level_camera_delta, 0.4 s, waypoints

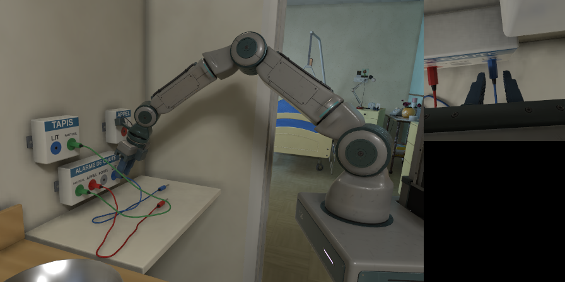R -279 321 969, -40 90 16, 37 0 93, 28. Base. Camera 408, 1 20 98, 100 -5 0

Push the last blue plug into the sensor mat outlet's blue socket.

R568451505499556500500 B500500500
